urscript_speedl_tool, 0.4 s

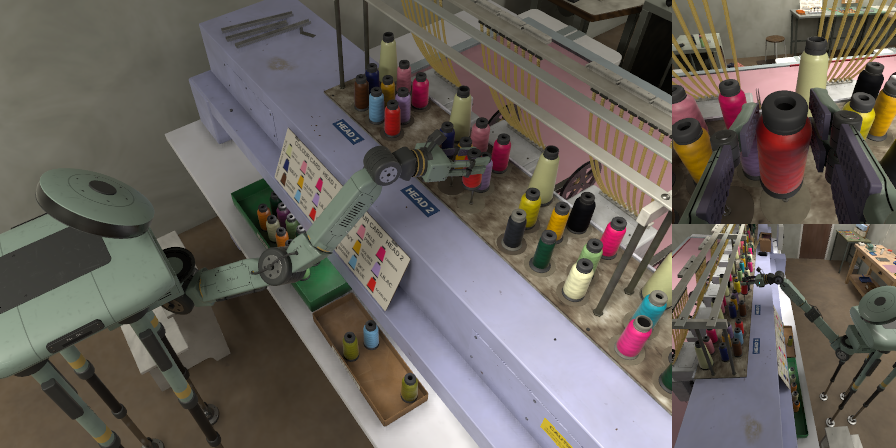R 268 942 1017, 91 26 32, 33 0 -94, 41. Base. Camera 1561, -5 75 66, 100 7 0

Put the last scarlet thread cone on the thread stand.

speedl(in_tool([-0.001, 0.000, 0.003, -0.01, 0.00, 0.00]), a=5)
rq_move(212)
set_base([0.000, 0.000, 0.000])
